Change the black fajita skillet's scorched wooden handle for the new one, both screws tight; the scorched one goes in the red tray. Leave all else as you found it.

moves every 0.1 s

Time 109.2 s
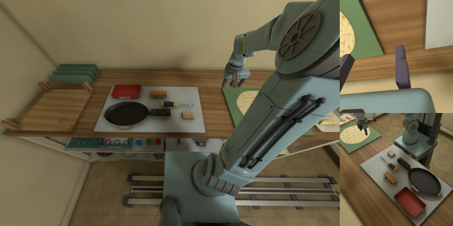C556 R571605362500600500400500502072e554519291

R500500500500500500465
R491502501500505500500
R477505502500513500500
R463508504500520500500
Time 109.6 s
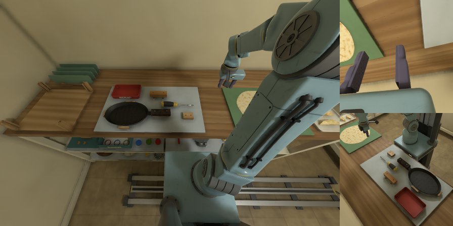C556 R564607363500600500401500515040e553519291

R453511505500526500500
R447512506500529500500
R446512506500530500500
R447512505500530500500
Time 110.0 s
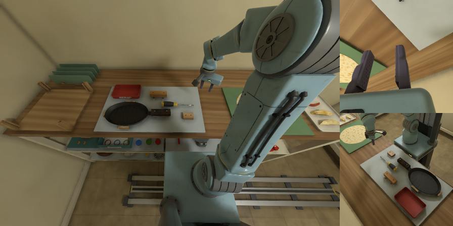C556 R541612366501600500417500556037e547520295

R447512505500530501500
R446512506500530501500
R446512506500531501500
R447512506500530500500
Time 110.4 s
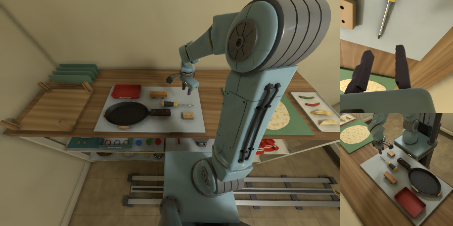C556 R518617368500600500451500587037e538523301

R447513506500530500500
R450512506500529501500
R455510505500526501500
R464508504500521500500
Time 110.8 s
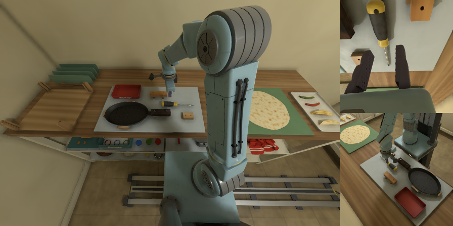C556 R497622371500600500489500599037e526527308

R472507503500516500500
R482504502500510501500
hold
R500500500
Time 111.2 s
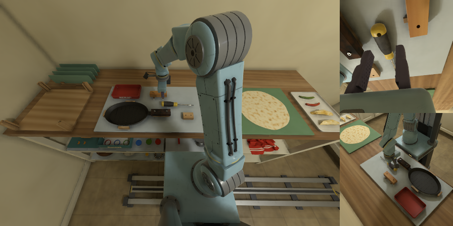C556 R490624372499600500502500600037e521530310

hold
R500500500500500500509
R504507498
R511519493
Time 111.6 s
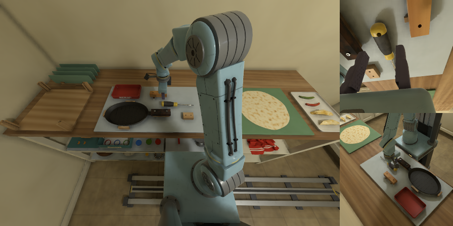C556 R492626371499600500502500600046e521530310

R514527491500501500500
R514529491
R510527494
R504522496
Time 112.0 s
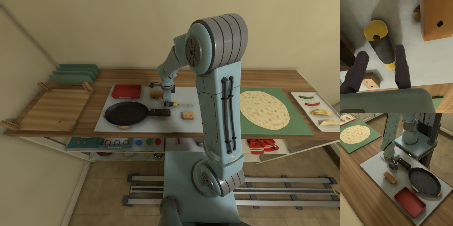C556 R497638368499600500503500600046e521531313

R501517498
R500513499
R500509499
R500506497
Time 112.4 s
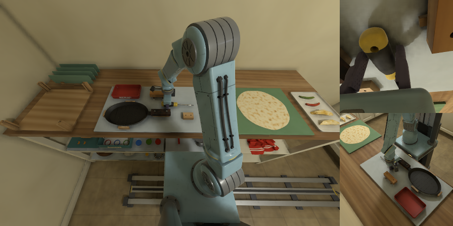C556 R497643367499600500503500600046e520533316

R500504497
hold
hold
R500499499501500499460
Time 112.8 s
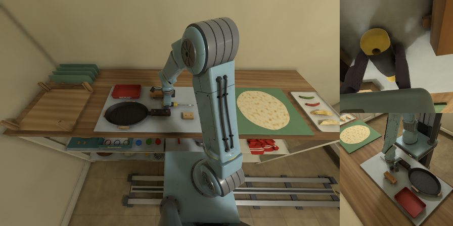C556 R497644366500600500503500600045e520533316

R500499500501500499460
R499500500500500500460
R500501501500500500467
R500500500500500500500
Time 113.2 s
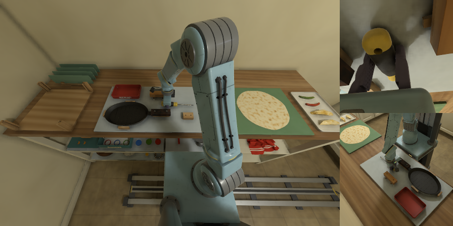C556 R497644366500600500503500600032e519533315

hold
hold
hold
R500484500500500502500
R500466501500501505500
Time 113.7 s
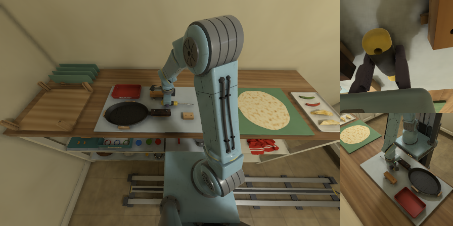C556 R497639366498600500503500600032e521532314

R498449500501501509500
R494440499502502513500
R488444495503503519500
R483453492503503525500
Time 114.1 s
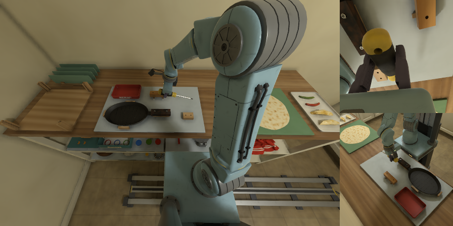C556 R494618365479598504507497600032e531523301

R484462490504503527500
R486465489504503528500
R490467488504503528500
R494470488504503528500
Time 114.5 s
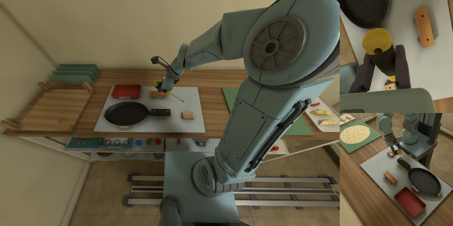C556 R487600360438578512514495599032e540518289

R497473487503503528500
R499475486503503528500
R502479486504503528500
R505483485504503527500
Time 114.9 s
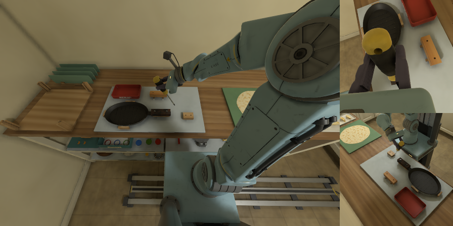C556 R487590354413545520520497598032e544516282

R507488486504503526500
R508493487503503524500
R513500490503503522500
R516505493503502518500
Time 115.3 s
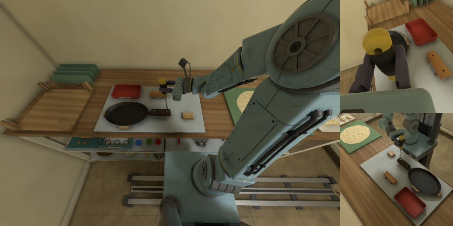C556 R492588348404512526526499597032e546517285

R512506497502501510500
hold
hold
hold
hold
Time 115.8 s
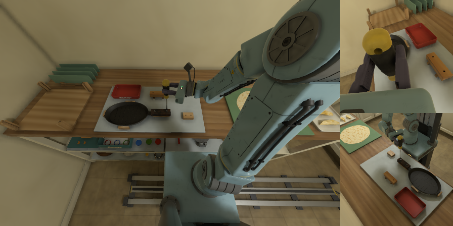C556 R494589348404506526526500596032e548518290

hold
R500503501499506501500
R501506502498510501500
R501505501499507500500
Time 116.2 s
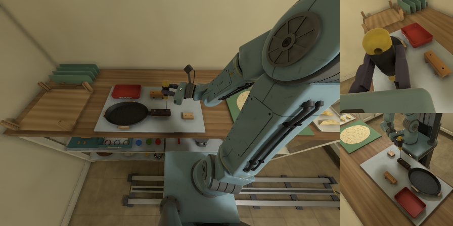C556 R494591348406506535535501594032e548518289

R501504501
R500504500500499500500
R500504499500497500500
R499504499500493500500
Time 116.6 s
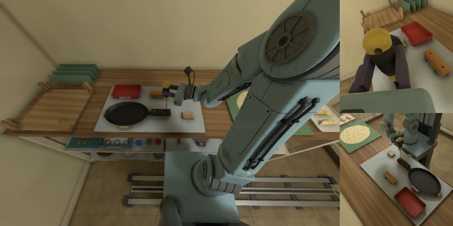C556 R494593348406506532532501595032e548519291

R498503499500489500500
R497502499500485500500
R497501499500484500500
R497501499500483500500
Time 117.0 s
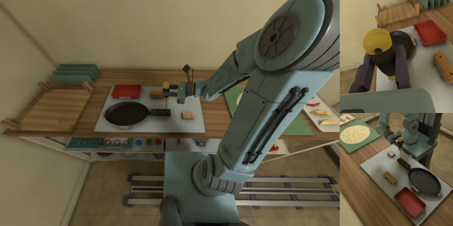C556 R493593348401506511511502599032e550521298

R497501498501483500500e509508519
R498501498501483500500
R498501498500483500500
R497501498500483500500
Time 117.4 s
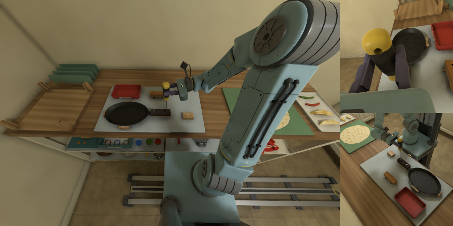C556 R492593347401506488488502599032e553525306

R498501497501483500500
R498501497501483500500
R498501498500484500500
R498501497500484501500
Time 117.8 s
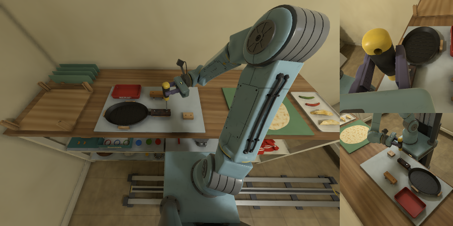C556 R491593346408507461461502592032e554529313

R499501497500483501500
R498501497500483501500
R498501497500484500500
R499501498501490500500
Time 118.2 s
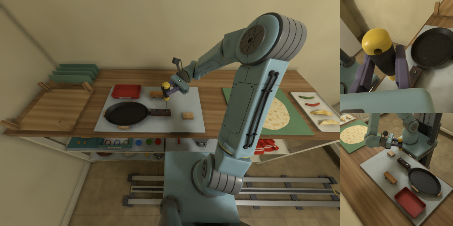C556 R491593345420507441440502580032e555533321

hold
hold
hold
R499499500
R499497500
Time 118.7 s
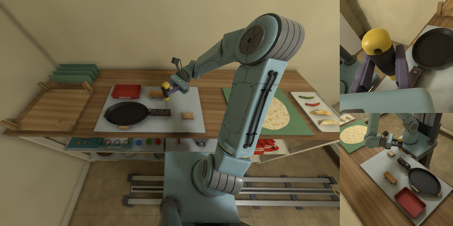C556 R491593345421507440440502580032e555534322

R500494500500500501500
R500493499
R500493499500498500500
R499493499500494500500
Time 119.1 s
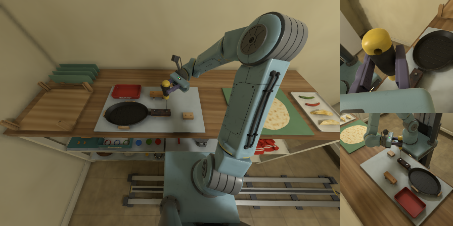C556 R491590345422506438438501578032e555533320

R499495498500484500500
R500498496500474500500
R500500495500470500500
R500500495500472501500
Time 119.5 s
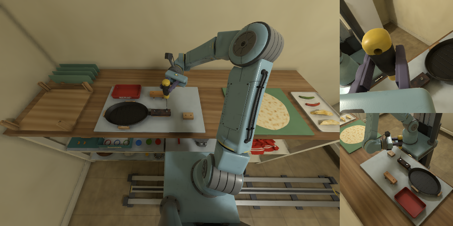C556 R491589343450506413413501550032e556541330

R500500496500480501500
R500501498500489500500
R500501499500495500500
R500501500
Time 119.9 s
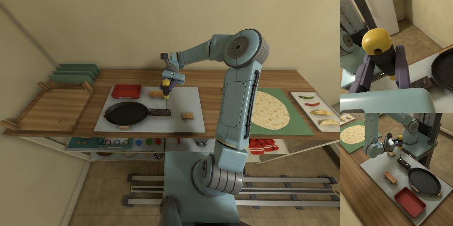C556 R491590342465506407406501535032e556547336

R500501500
hold
hold
R501503498500498500500
R501506497501495500500
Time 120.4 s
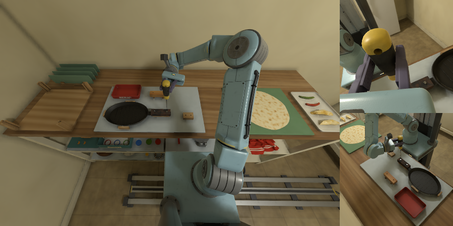C556 R491590342466506406406501534032e556547337

R500506499
R500504500
R501504499500499500500
R500504499500497500500
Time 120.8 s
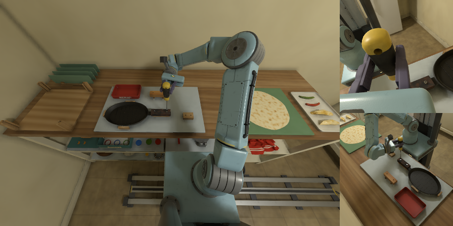C556 R491593341470507405405500530032e556549339

R500504499500493499500
R501503498499489499500
R502503498499486500500
R502503498499485500500
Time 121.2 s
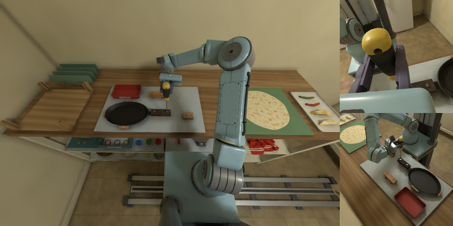C556 R491593340487507401401501513032e555555343

R502503498500485500500
R502503498500485500500
R502503499499490500500
hold
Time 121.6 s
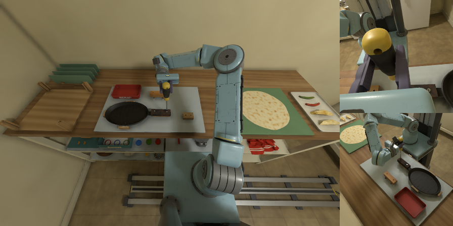C556 R492593340505507400400501496032e555564350

hold
hold
R500501500500504500500
R500500500500507500500
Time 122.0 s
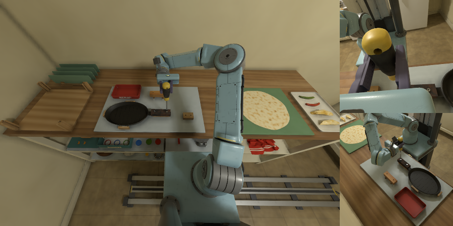C556 R492593340501507400400500500032e555563349

R500497500500506500500
R499494501500505499500
R499492502500509499500
R499492503500516500500
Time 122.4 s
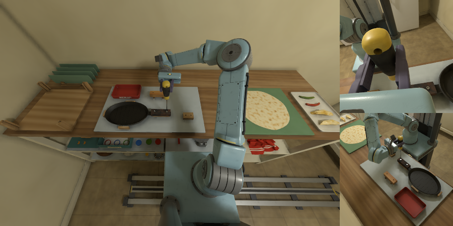C556 R491590340488507401401501512032e555557345

R499495503500523500500
R498498504500528500500
R498500505500531500500
R499500506500531500500
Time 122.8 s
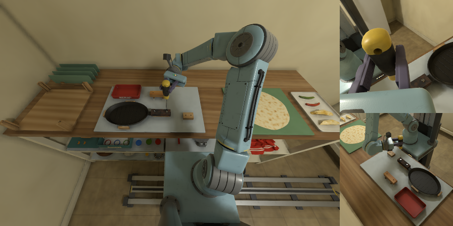C556 R491590342448507415415501552032e555542332

R500500506500531500500
R501499506500531500500
R502499505500530500500
R502500505500530499500
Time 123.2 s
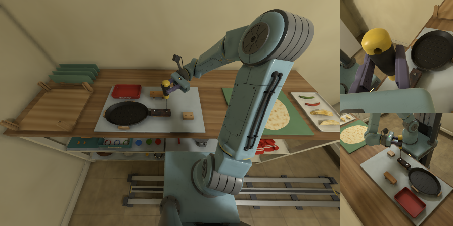C556 R491590345415507447447501585032e555531318

R502500505500531499500
R503499505500531500500
R504500504500530500500
R504500504500530500500
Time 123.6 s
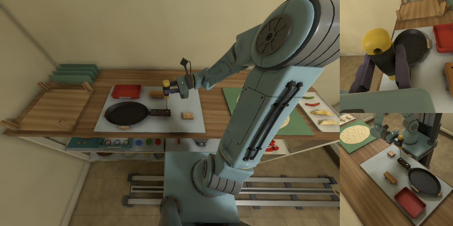C556 R493590347401507491491500600032e552523303

R503500503500527500500
R503501502500522500500
R502501501500514500500
R501501500
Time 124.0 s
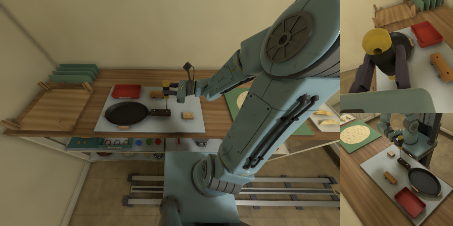C556 R494590347402507519519500598032e549519293

hold
hold
hold
R499502500499502500500
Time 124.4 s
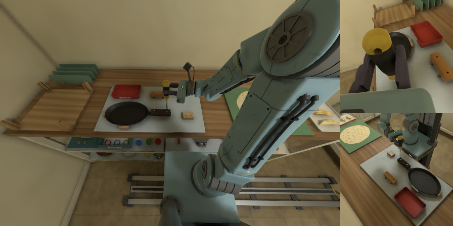C556 R494590348402507519519500598032e549519292

R499503500498504500500
R499504499
R499504500
R500504500
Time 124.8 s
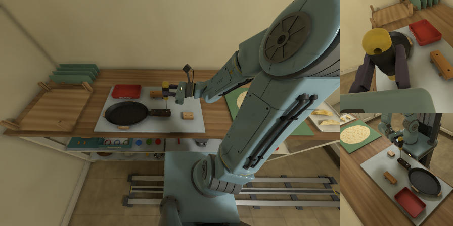C556 R493592348403508522522502598032e549519293

R500504499500498500500
R499504499500493500500
R498503500500488500500
R497502499499485501500
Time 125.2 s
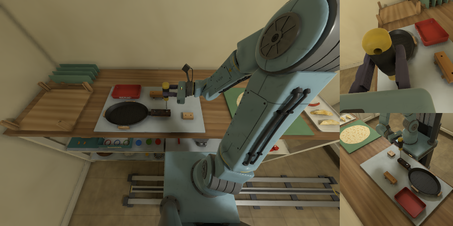C556 R493593347401508510510502599032e550521297

R497502498500483501500
R497502497500483500500
R497502498500483500500
R497502497501483500500
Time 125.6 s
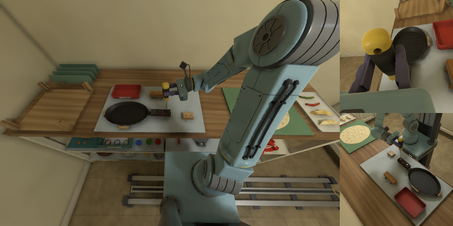C556 R492593346402508484484503599032e552524305

R498502498500483501500
R498502497501483501500
R498502497501483501500
R498502497501484500500
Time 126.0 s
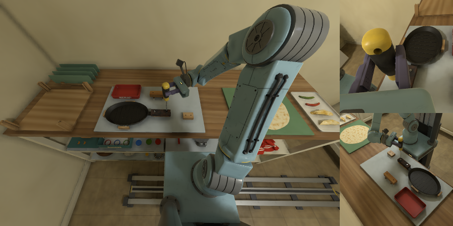C556 R491593345409507460460502592032e553528313

R498502498500484500500
R498502497500483500500
R499501497501484501500
R499501498501490501500
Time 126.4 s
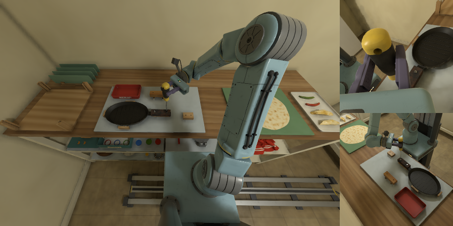C556 R491593344420507440440502580032e554533320

hold
hold
R500500500
R500498500
R499495500
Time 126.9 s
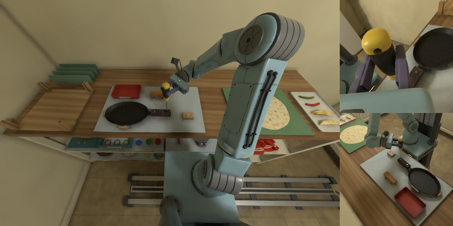C556 R491593344421507439439502579032e554533321

R499492500
R500492501500504500500
R501493502500509500500
R502496502500519500500
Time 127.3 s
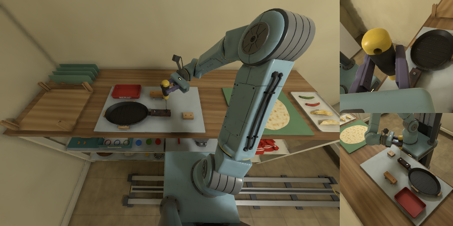C556 R491590345415507447447502585032e554531317

R502498504499527500500
R503499504500531500500
R504500505500532499500
R505500503500532499500
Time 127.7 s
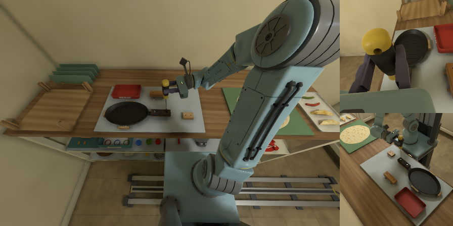C556 R492589347401507492492502600032e551523303

R505500503500531500500
R504501502500523500500
R502501501499515500500
R501501501
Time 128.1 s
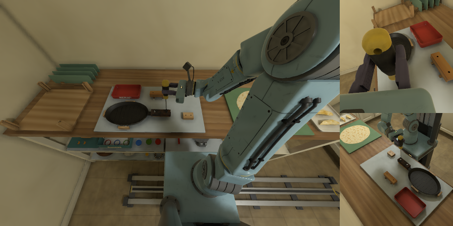C556 R493590347403507522522502598032e548519291

R500501500500502500500
hold
R500500500
hold
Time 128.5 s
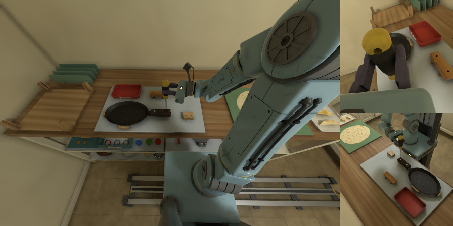C556 R493590347403507522523502597032e548519291

hold
R500502499
R501505499
R501506499
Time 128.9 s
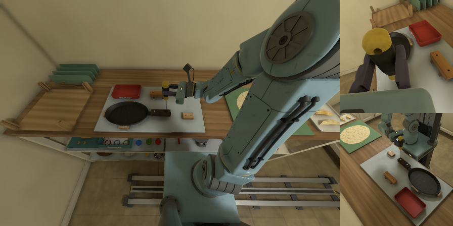C556 R494591347403507522523502597032e548519292

R501505500500500499500
R500504500
R499504500500498500500
R499503500500493500500
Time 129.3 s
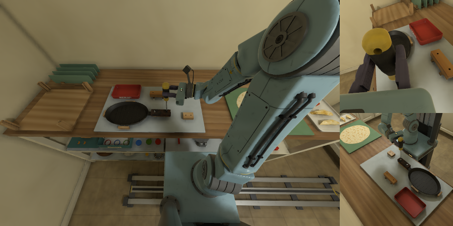C556 R494593347402508520520502598032e549520294

R498503500500488500500
R497503499500485500500
R497503498501483500500
R497503497501483500500
